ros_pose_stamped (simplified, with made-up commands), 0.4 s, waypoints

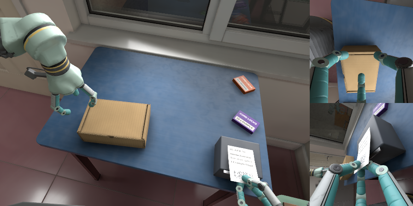R 328 -431 92, 89 36 -30, -34 6 -94, 0, tips 0 -9 146, 4 2 146, -7 3 146. L 525 64 140, 3 -1 -100, 89 45 2, 65, tips 0 40 147, 35 -20 147, -35 -20 147. Base. Camera 193 -183 620, 58 1 -81, 6 -100 2
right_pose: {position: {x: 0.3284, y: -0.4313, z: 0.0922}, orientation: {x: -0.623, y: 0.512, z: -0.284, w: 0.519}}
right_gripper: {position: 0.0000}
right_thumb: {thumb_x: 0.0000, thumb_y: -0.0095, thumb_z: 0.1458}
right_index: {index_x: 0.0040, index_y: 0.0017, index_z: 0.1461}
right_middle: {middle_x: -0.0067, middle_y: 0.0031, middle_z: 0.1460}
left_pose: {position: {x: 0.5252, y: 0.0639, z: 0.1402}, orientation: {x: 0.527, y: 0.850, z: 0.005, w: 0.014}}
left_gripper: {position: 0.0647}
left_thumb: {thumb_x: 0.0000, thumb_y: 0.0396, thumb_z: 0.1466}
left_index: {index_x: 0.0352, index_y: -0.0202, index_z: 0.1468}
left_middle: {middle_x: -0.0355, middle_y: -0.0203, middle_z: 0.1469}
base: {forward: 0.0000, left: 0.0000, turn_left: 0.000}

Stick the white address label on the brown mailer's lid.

right_pose: {position: {x: 0.3320, y: -0.4103, z: 0.1467}, orientation: {x: -0.644, y: 0.481, z: -0.260, w: 0.535}}
right_gripper: {position: 0.0014}
right_thumb: {thumb_x: 0.0000, thumb_y: 0.0016, thumb_z: 0.1393}
right_index: {index_x: -0.0121, index_y: -0.0068, index_z: 0.1348}
right_middle: {middle_x: 0.0088, middle_y: -0.0054, middle_z: 0.1353}
left_pose: {position: {x: 0.5249, y: 0.0640, z: 0.1404}, orientation: {x: 0.527, y: 0.850, z: 0.006, w: 0.015}}
left_gripper: {position: 0.0394}
left_thumb: {thumb_x: 0.0000, thumb_y: 0.0265, thumb_z: 0.1456}
left_index: {index_x: 0.0224, index_y: -0.0124, index_z: 0.1448}
left_middle: {middle_x: -0.0217, middle_y: -0.0126, middle_z: 0.1449}
base: {forward: 0.0001, left: -0.0001, turn_left: 0.000}
